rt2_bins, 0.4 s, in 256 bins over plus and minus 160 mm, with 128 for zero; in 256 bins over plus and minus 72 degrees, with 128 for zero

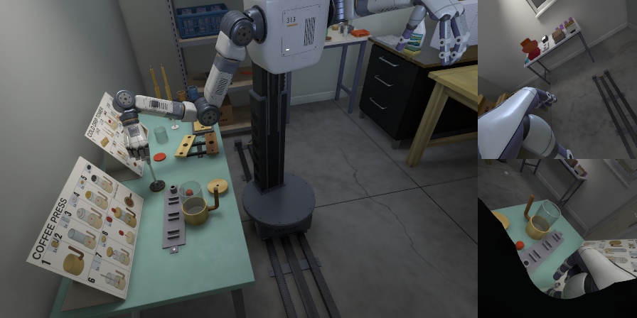R 117 -656 155, -1 -2 -100, 100 -1 -1, 8, tips 15 30 125, 15 63 125, 7 43 74, -10 40 66, -21 39 59. L 610 -13 544, 0 0 -100, -100 0 0, 96, tips 15 12 123, 21 -106 124, 4 -106 125, -13 -107 122, -28 -104 102. Base. Camera 1015 -647 776, -72 29 -63, 43 90 -8

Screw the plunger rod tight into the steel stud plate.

0 128 128 128 128 129 208 235 128 128 128 128 128 128 128 128 128 128 128 128 128 128 128 128 128 128 128 128 128 0 128 128 128 128 128 128 128 128 128 128 128 128 128 128 128 128 128 128
